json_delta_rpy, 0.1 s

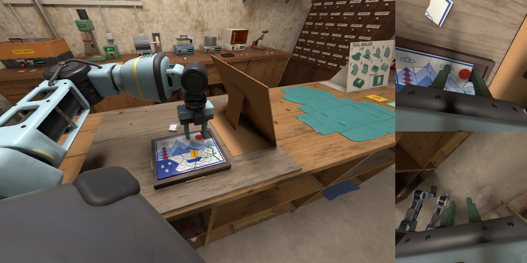R 415 -230 103, 0 0 -100, 50 -87 0, 25. L 497 282 55, 1 1 -100, 82 -57 0, 52. Base. Head 38 41. Camera 213 52 388, 59 46 -66, 61 -79 0

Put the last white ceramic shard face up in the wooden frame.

{"left": {"position": {"x": 0.0, "y": -0.1, "z": 5.0}, "rotation": {"roll": 0.7, "pitch": -0.1, "yaw": 0.0}, "grip": 0.56}}
